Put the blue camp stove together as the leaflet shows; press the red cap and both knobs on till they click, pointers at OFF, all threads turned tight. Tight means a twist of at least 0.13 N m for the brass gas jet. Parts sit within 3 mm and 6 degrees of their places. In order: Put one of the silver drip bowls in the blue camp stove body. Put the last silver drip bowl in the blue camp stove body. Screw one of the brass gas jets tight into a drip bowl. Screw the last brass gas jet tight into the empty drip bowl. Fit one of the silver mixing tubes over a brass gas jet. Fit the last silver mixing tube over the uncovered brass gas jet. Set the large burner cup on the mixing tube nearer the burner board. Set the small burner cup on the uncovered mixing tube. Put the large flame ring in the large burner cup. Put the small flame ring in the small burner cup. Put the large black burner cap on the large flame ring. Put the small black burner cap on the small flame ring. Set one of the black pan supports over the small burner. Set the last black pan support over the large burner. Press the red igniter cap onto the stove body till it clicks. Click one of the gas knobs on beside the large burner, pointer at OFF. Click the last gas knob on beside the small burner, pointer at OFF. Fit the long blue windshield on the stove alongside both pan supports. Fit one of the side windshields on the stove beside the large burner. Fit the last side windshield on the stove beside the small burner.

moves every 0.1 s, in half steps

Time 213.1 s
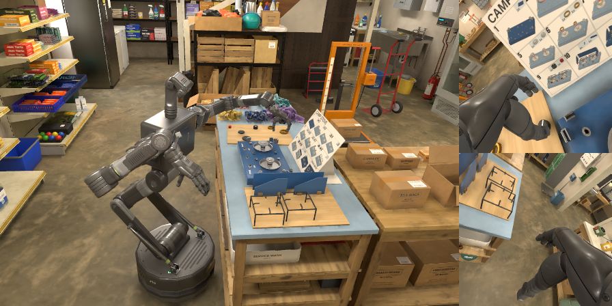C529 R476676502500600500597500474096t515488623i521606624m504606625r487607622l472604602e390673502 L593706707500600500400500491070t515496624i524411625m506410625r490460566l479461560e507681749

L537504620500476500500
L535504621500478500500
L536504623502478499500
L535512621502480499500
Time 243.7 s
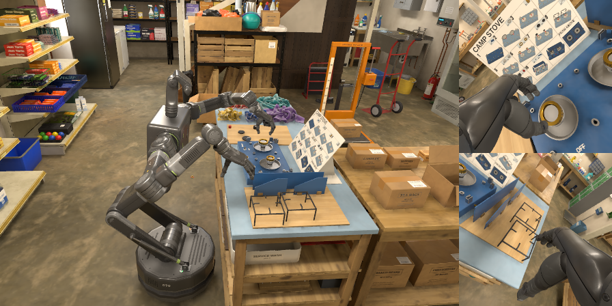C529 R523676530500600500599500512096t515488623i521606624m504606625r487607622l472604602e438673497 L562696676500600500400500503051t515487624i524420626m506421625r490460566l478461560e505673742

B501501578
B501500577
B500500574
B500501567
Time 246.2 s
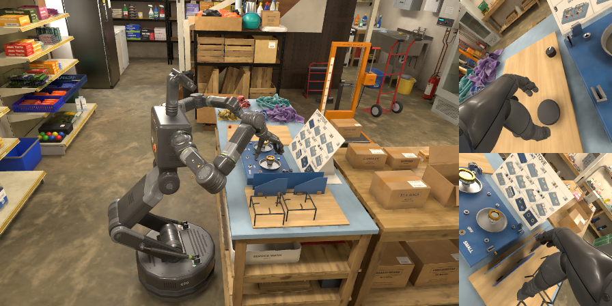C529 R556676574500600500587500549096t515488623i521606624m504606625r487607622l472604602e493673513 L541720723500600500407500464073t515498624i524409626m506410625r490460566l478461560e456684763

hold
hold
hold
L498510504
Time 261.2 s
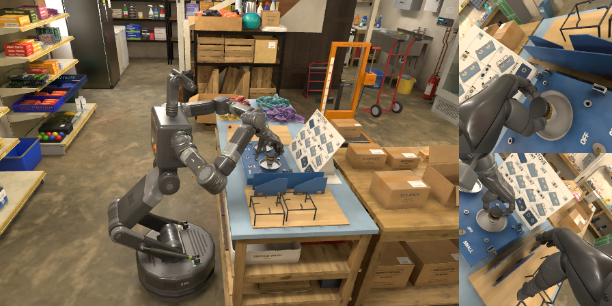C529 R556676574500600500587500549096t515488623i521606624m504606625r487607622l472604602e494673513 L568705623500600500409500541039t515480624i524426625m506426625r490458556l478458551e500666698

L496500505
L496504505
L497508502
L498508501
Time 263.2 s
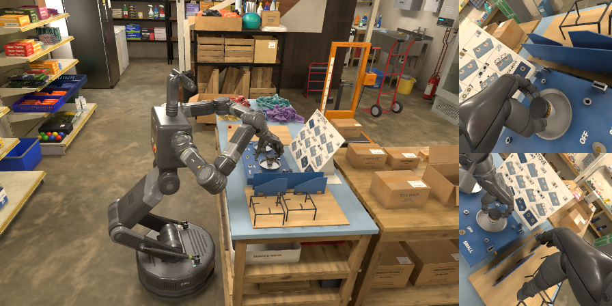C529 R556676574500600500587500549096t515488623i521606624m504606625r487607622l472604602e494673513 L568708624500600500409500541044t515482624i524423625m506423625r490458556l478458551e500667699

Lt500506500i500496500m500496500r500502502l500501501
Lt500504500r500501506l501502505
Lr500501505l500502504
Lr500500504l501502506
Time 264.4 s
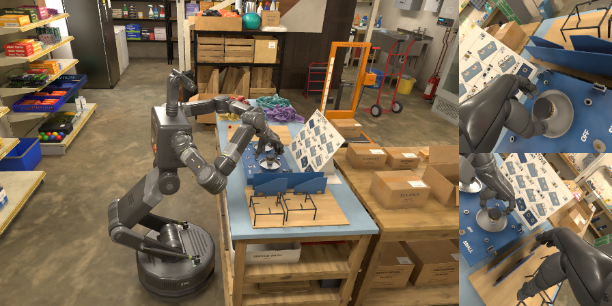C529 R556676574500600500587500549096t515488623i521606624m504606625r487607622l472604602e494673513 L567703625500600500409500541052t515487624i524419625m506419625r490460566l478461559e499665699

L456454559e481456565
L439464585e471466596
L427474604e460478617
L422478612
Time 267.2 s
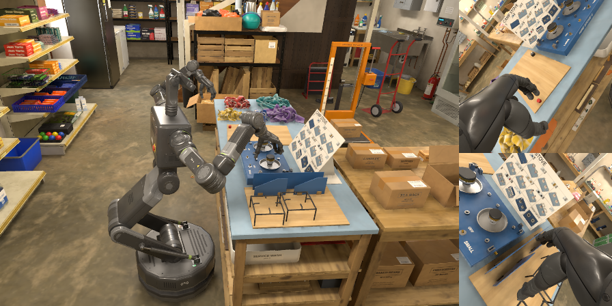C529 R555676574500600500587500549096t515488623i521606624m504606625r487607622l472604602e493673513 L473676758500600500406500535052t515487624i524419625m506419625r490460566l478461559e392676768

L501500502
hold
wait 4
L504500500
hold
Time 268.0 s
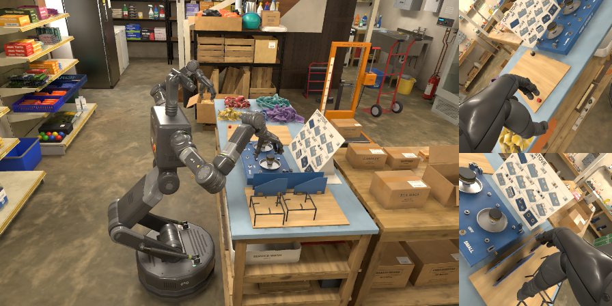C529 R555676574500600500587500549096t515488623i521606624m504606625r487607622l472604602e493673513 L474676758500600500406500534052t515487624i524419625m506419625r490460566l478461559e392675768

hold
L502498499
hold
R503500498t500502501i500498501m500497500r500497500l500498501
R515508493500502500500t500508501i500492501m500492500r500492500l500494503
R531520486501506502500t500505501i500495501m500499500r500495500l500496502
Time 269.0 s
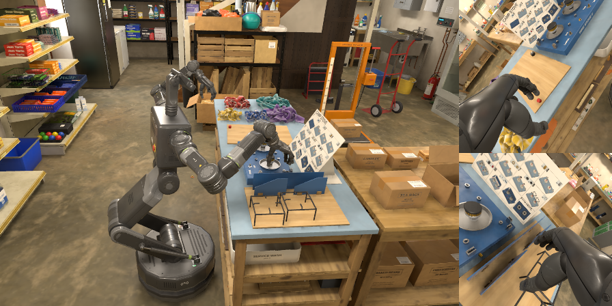C529 R570686567495600504593503538081t515500625i521595626m504598625r488597622l472600605e496674514 L474676758500600500406500534052t515487624i524419625m506419625r490460566l478461559e392675768

R607566450507534508500t500518501i500492501m500494500
R604568452507532508500t500504500i500499500m500499500
R594568455509528507500t500511500i500495500m500497500
R580566462506524506500t500488499i500504499m500501500
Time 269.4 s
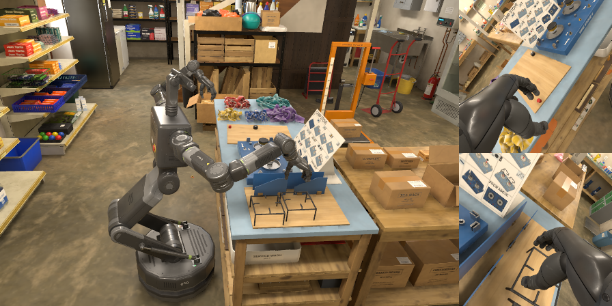C529 R590699558490599511598508518070t515508626i521592626m504595625r488596622l472597606e503674518 L474676758500600500406500534052t515487624i524419625m506419625r490460566l478461559e392675768

R555554474504516502500t500490499i500503499
R530540487
R510520497
hold
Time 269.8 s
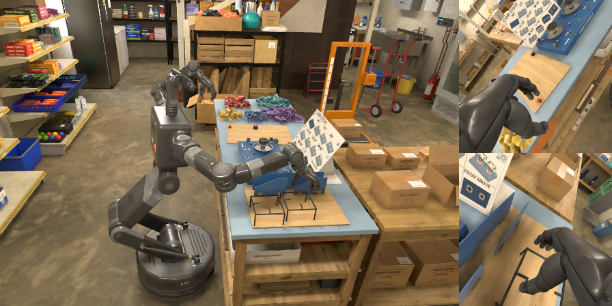C529 R598708554489599513599509511081t515499625i521595625m504595625r488596622l472597606e507676521 L474676758500600500406500534052t515487624i524419625m506419625r490460566l478461559e392675768

R498498501
hold
R500498500500502500500
hold
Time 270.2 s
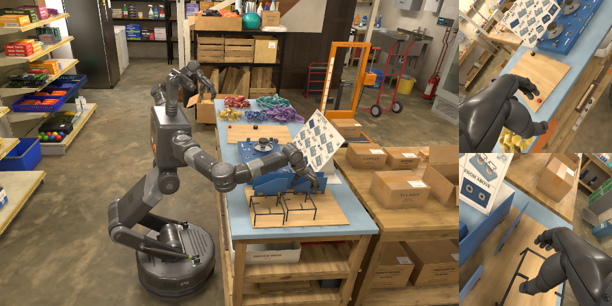C529 R598708554490599513599509511082t515498625i521595625m504595625r488596622l472597606e506676521 L474676758500600500406500534052t515487624i524419625m506419625r490460566l478461559e392675768

hold
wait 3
R497498499
hold
hold
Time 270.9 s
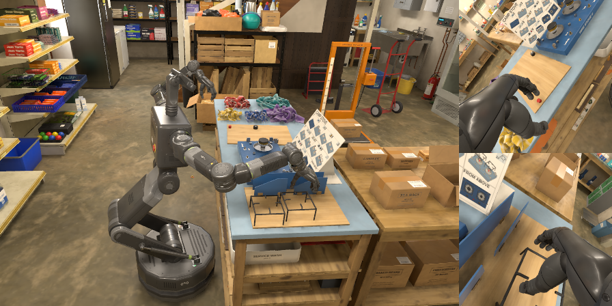C529 R597708554490599513599509510082t515498625i521595625m504595625r488596622l472597606e506676520 L474676758500600500406500534052t515487624i524419625m506419625r490460566l478461559e392675768

hold
R502514499
R504532500
R502548499
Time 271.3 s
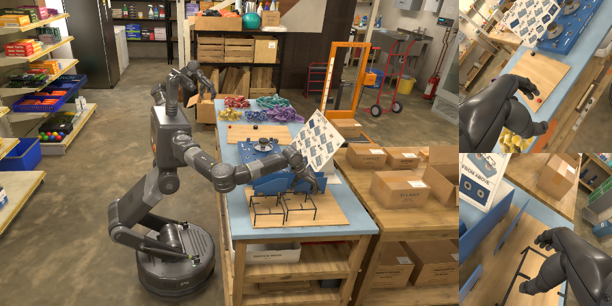C529 R598712554490599513599509510082t515498625i521595625m504595625r488596622l472597606e506677520 L474676758500600500406500534052t515487624i524419625m506419625r490460566l478461559e392675768

R502550499t500502500i500497500m500497500r500497500l501498501
R500542500t500508500i500492500m500492500r500492500l501493503
R500530500t500511500i500488500m500488500r500488500l501489503
Rt500511500i500488500m500488500r500488500l500489502
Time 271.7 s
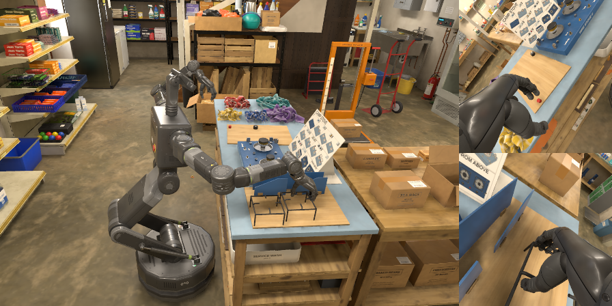C529 R598720554490599513599509510064t515507625i521585625m504585625r488586622l473588609e505678520 L474676758500600500406500534052t515487624i524419625m506419625r490460566l478461559e392675768

R498506501t500510500i500488500m500488500r500488500l500489500
R498500501t500499500i500495500m500495500r500495500l500502500
Rt500497500i500502500m500495500r500495500l500504500
Rt500506500i500497500m500499500r500496500l500499500
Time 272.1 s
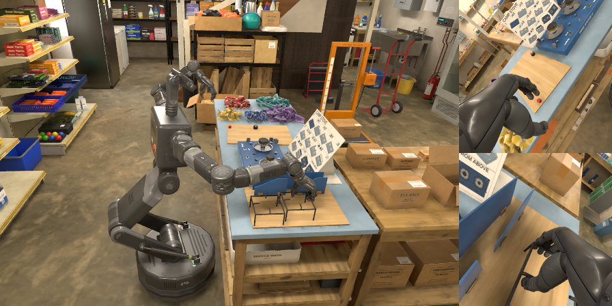C529 R598720554490599513599509510058t515507625i521582626m504577625r488578622l473588609e505679520 L474676758500600500406500534052t515487624i524419625m506419625r490460566l478461559e392675768

Rt501522498i500489499m500496499l500499500
Rt502534494i500481497m500493498l500498500
Rt502535493i500480497m500493498r500494499l500497501
Rt502534492i499476496m500491498
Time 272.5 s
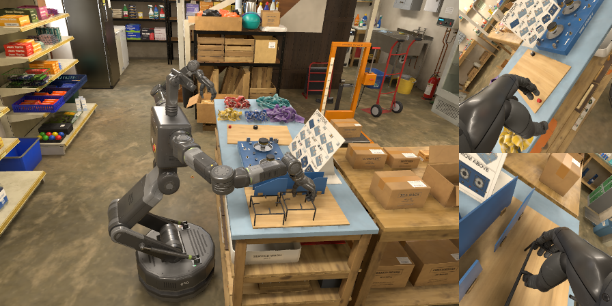C529 R598720554490599513599509510047t516515624i521580625m504573624r488576622l473587609e505679520 L474676758500600500406500534052t515487624i524419625m506419625r490460566l478461559e392675768

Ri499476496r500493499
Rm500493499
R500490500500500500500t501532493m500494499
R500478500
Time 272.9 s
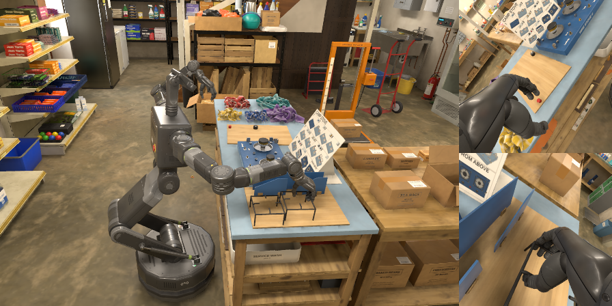C529 R598719554490599513599509510046t517514624i520579625m504572624r487575621l472586610e505679520 L474676758500600500406500534052t515487624i524419625m506419625r490460566l478461559e392675768

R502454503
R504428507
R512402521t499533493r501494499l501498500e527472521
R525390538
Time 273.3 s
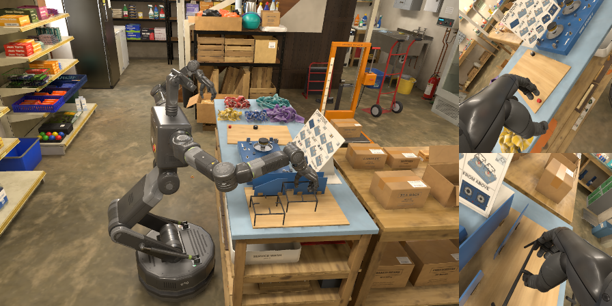C529 R600705556490599514599508510044t516515624i520579625m504570624r487574621l473586609e508676522 L474676757500600500406500534052t515487624i524419625m506419625r490460566l478461559e392675768

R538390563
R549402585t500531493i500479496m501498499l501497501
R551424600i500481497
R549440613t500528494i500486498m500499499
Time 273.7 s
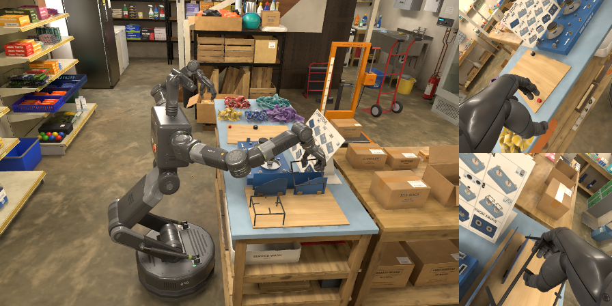C529 R609687573490599513599509510038t516517623i520571623m505567623r488573621l473587609e521668535 L474676758500600500406500534052t515487624i524419625m506419625r490460566l478461559e393676768

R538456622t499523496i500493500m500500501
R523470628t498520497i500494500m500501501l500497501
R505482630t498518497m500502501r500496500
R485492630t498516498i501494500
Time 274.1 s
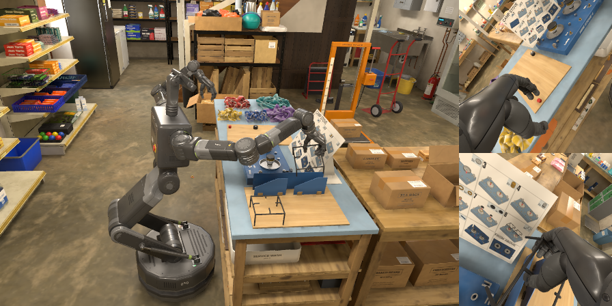C529 R613682598490599513599509510040t515516623i520573624m504568624r488574621l472587610e530663552 L474676758500600500406500534052t515487624i524419625m506419625r490460566l478461559e393676768

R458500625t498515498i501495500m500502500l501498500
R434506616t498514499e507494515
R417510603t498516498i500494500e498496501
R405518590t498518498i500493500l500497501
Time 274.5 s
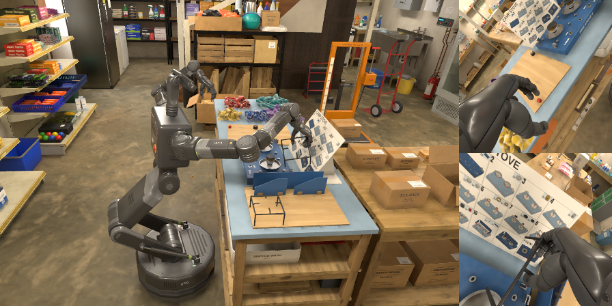C529 R600684621490599513599508510042t515515624i521574625m504570624r488574622l473587609e531662556 L474676758500600500406500534052t515487624i524419625m506419625r490460566l478461559e393676769

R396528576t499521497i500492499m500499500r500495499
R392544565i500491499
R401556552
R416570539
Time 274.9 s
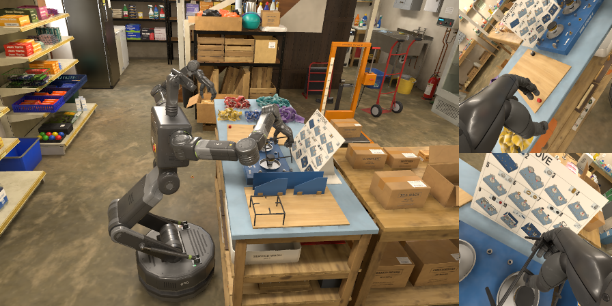C529 R580694634491599513599508510041t515515624i521573624m504569624r488573621l473587609e531664554 L474676758500600500406500534052t515487624i524419625m506419625r490460566l478461559e393676768

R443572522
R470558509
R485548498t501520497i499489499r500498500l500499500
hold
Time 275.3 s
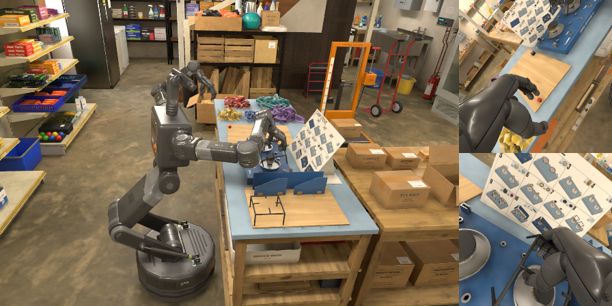C529 R575702638491599513599508511040t517517623i522576624m504569624r488570621l474591608e532668554 L474677759500600500406500534052t515487624i524419625m506419625r490460566l478461559e392676768

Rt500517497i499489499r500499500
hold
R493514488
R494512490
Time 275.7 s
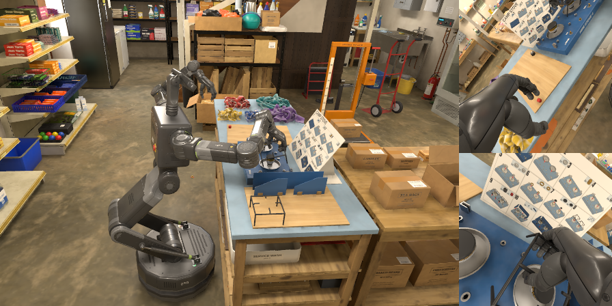C529 R575702638491599513599508512039t519519623i522577624m504569624r488570621l474592608e531668553 L474676758500600500406500534052t515487624i524419625m506419625r490460566l478461559e393676768

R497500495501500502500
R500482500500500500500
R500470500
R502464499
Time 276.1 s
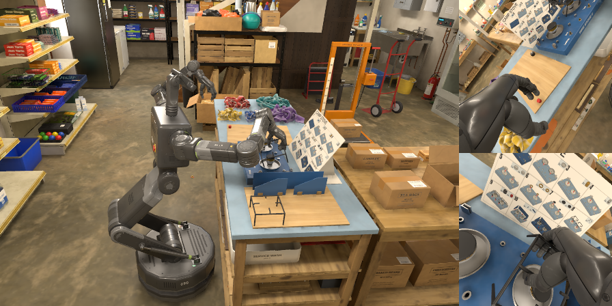C529 R575699638491599512599508511039t517517623i521574624m504569624r488570621l473590608e532667554 L474676758500600500406500535052t515487624i524419625m506419625r490460566l478461559e393676768

R500470496496500505500i500492500r500499500
R498480492491498512500t500516498i500493500m500501500
R496494489487496517500t500515498
R496506486485494521500i500493499
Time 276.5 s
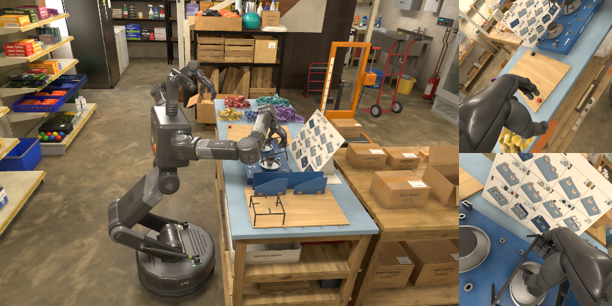C529 R574697637482598506598517512041t517517623i521575625m504569624r488569621l473590608e532664557 L474676758500600500406500534052t515487624i524419625m506419625r490460566l478461559e393676768

R494522483483494522500
R494532483481494523500
R495536484484496519500
R496528489486496515500
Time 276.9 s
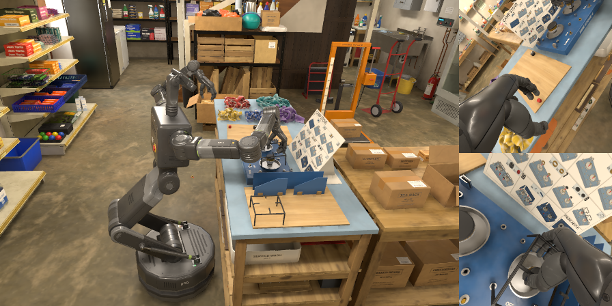C529 R573703634468595494594532513040t517517623i521574624m504570624r488569621l473590608e534665561 L474676758500600500406500534052t515487624i524419625m506419625r490460566l478461559e393676768

R497516490492498510500
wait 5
R498498497
hold
hold
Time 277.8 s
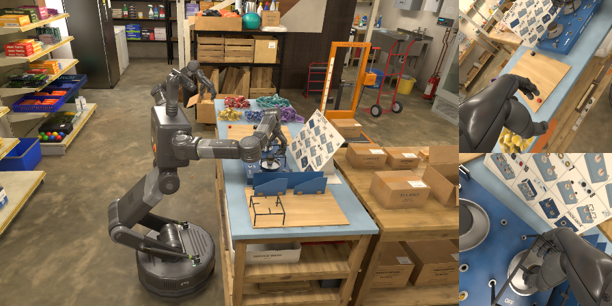C529 R573704633466594492593535513040t517517623i521574624m504570624r488569621l473590608e534666562 L474676758500600500406500534052t515487624i524419625m506419625r490460566l478461559e393676768

hold
R501502497498500504500
R501508497495500508500i500495500r499500500l501498501
R500512500495500510500
R500510500495500508500
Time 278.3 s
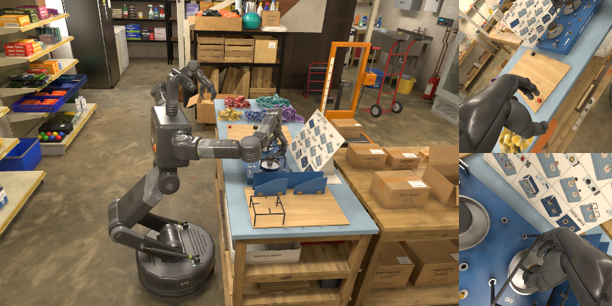C529 R572706633462592489591539512040t518517624i521574624m504570624r487569621l473592608e535666564 L474676758500600500406500534052t515487624i524419625m506419625r490460566l478461559e393676768

R501504497496500505500
R499500498r500499500l501498501
hold
hold
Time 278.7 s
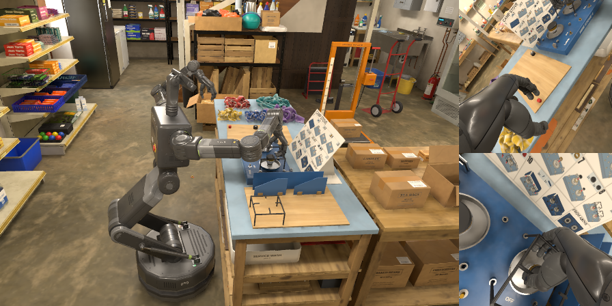C529 R573707633460591488590541511041t518516624i521574624m504570624r487569621l473593608e535666565 L474676758500600500406500534052t515487624i524419625m506419625r490460566l478461559e393676768

Rl501499500
hold
R498500497500498500500r500501500
R500502496
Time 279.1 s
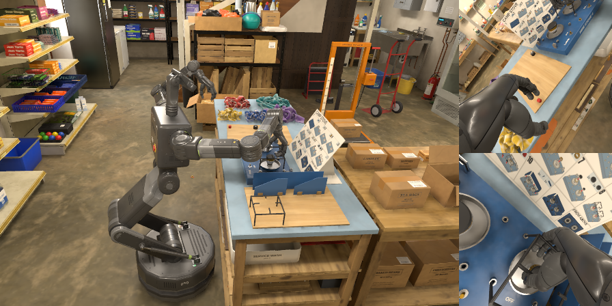C529 R573707633460591488590541512041t519516624i521574624m504570624r487568621l473593608e535666565 L474676758500600500406500534052t515487624i524419625m506419625r490460566l478461559e393676768

R501506497498498501500
R499508498
R499510498
R498510497
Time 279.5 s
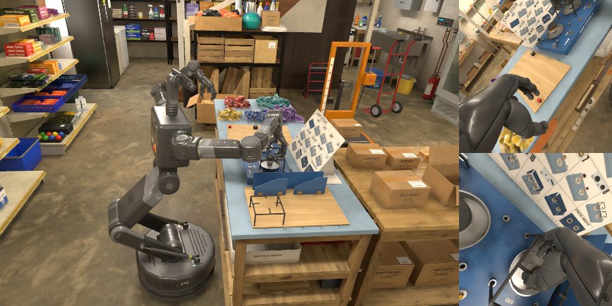C529 R573709633460591487590542512041t519516624i521574624m504570624r487569621l474593608e535667565 L474676758500600500406500534052t515487624i524419625m506419625r490460566l478461559e393676768

R500510496t497516498r500499500l501498501
R498510497
R498512497
R499510498r500500501l501500500
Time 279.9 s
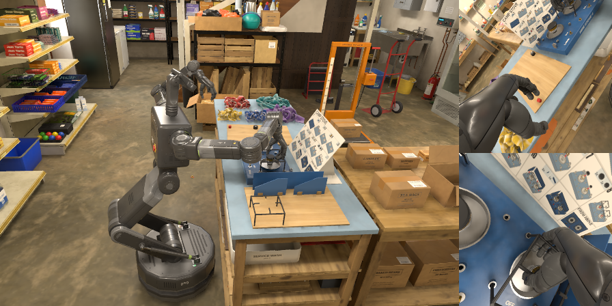C529 R573712633460591487590542512041t518516624i521574624m504570624r487569621l474593608e535668565 L474676758500600500406500534052t515487624i524419625m506419625r490460566l478461559e393676768

R499508498
R499508498
Rr500501500
R499496498
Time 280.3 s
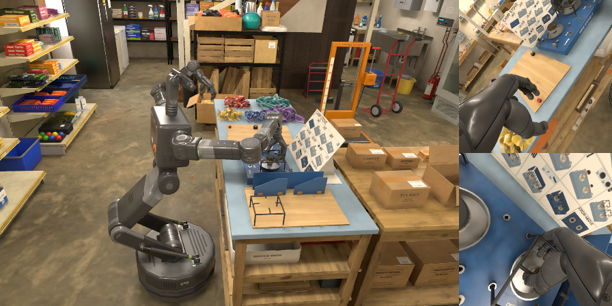C529 R573712633460591487590541512041t517516624i521574624m504570624r488570622l474594607e535669565 L474676758500600500406500534052t515487624i524419625m506419625r490460566l478461559e393676768

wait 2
Rr500499499
R500498496
hold
Rt500508499i500497500l500499500
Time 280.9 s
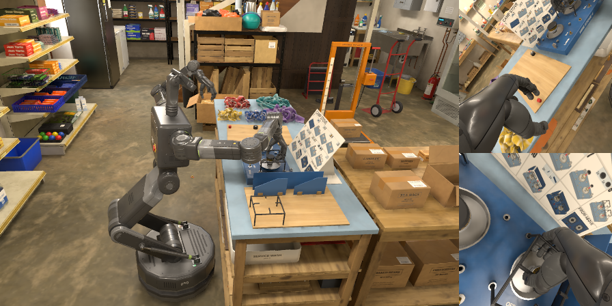C529 R573712633460591487590542512040t517517624i521574624m504570624r488570621l474594607e536669565 L474676758500600500406500534052t515487624i524419625m506419625r490460566l478461559e393676768

R498500497502500499500t499500500i500499500r500501501l499500500
Rt500499500i500501500m500501500r500502501l500501500
Rt500499500i500502500m500502500r500503500l500502499
R499498498i500503500m500503500r500503500l501503499
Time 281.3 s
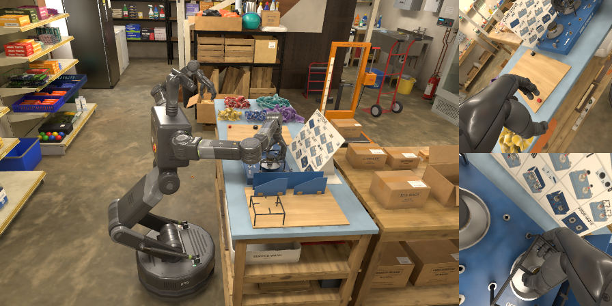C529 R573712633460591487590541512045t518513624i521576624m504571624r488571622l473595607e535669565 L474676758500600500406500534052t515487624i524419625m506419625r490460566l478461559e393676768

Rt500499500i500503500m500504500r500503500l500503499
Rt499492501i500509501m500513501r500511500l500505497
Rt498484500i500517500m500518501r500518500l500504498
Rt498482500i500517500m500520501r500520500l499507496
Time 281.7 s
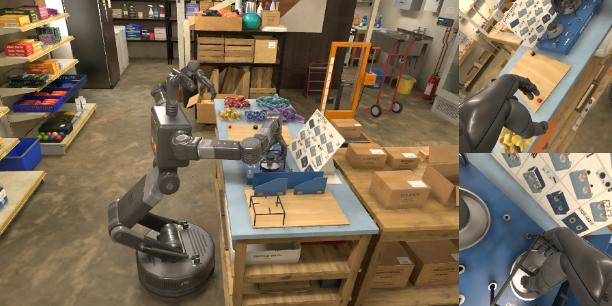C529 R573712633460591487590541512064t517506625i521586625m504583625r488583622l473600605e535669565 L474676758500600500406500534052t515487624i524419625m506419625r490460566l478461559e393676768

Rt498490500i500510500r500514500l499504498
Rt499498500l499503498
hold
Rm500501500
Rl500498501
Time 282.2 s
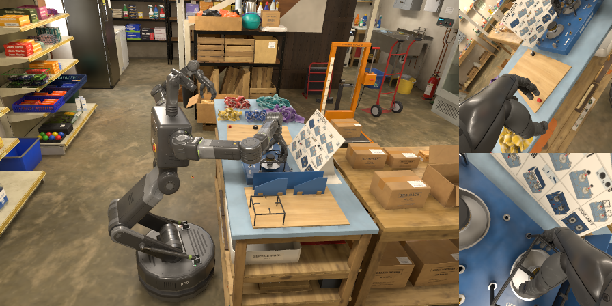C529 R573712633460591487590541512084t515497624i521596625m504596625r488596622l472604602e535669565 L474676758500600500406500534052t515487624i524419625m506419625r490460566l478461559e393676768

Rl500497502
Rl500497502
Rl500496502
Rl500498501
Rl500497502
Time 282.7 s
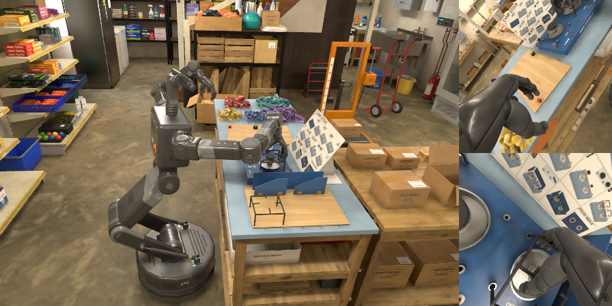C529 R573712633460591487590541512084t515497624i521596625m504596625r488596622l472599605e535669565 L474676758500600500406500534052t515487624i524419625m506419625r490460566l478461559e393676768

Rl501497502
Rl500497501
Rl500499501
hold
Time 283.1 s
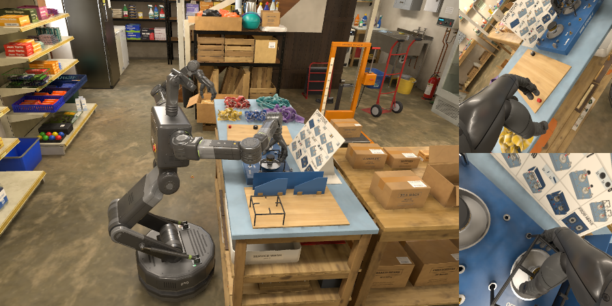C529 R573712633460591487590541512084t515497624i521596625m504596625r488596622l473595607e535669565 L474676758500600500406500534052t515487624i524419625m506419625r490460566l478461559e393676768

hold
hold
hold
R501492497
R507480500
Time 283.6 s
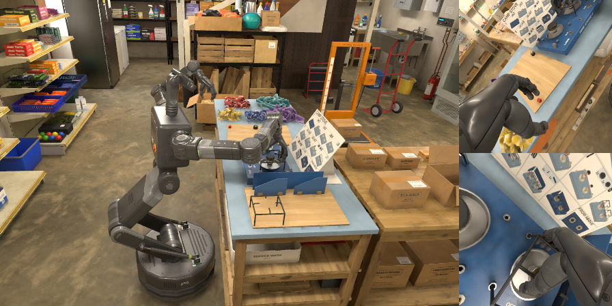C529 R573712633460591487590541512084t515497624i521596625m504596625r488596622l472597606e535669565 L474676758500600500406500534052t515487624i524419625m506419625r490460566l478461559e393676768

R515464502
R521450504
R522444506
R522442506
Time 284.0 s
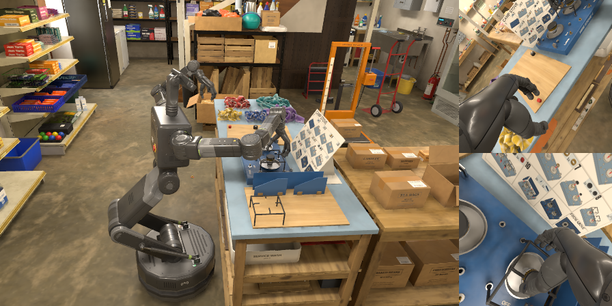C529 R576704634460591487590541512084t515497624i521596625m504596625r488596622l472597606e536665569 L474676758500600500406500534052t515487624i524419625m506419625r490460566l478461559e393676768

R512446493
R491452473
R472456454
R462458444
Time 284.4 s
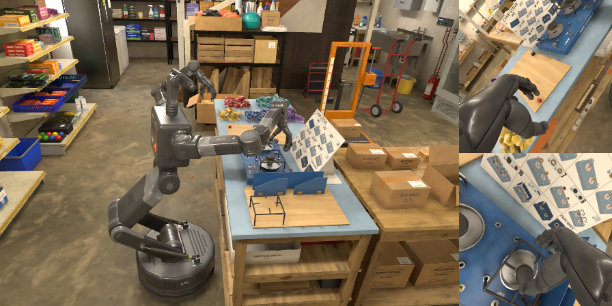C529 R576694630460591487590541512084t515497624i521596625m504596625r488596622l472597606e535661567 L474676758500600500406500534052t515487624i524419625m506419625r490460566l478461559e393676768

R466462451
R474474464
R486484480
hold
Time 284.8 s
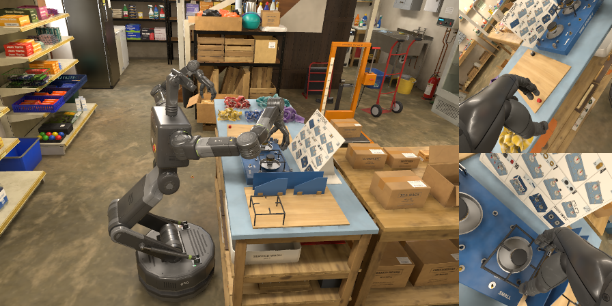C529 R571689623460591488590541512084t515497624i521596625m504596625r488596622l472597606e532659560 L474676758500600500406500534052t515487624i524419625m506419625r490460566l478461559e393676768

hold
hold
hold
B501503500
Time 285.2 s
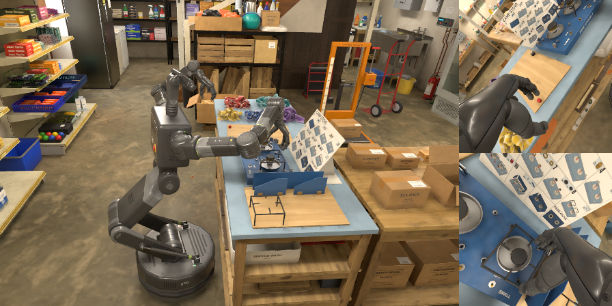C529 R571689623460591487590541512084t515497624i521596625m504596625r488596622l472597606e532659560 L474676758500600500406500534052t515487624i524419625m506419625r490460566l478461559e393676768

B503512500
B505524500
B508536499
B510545499
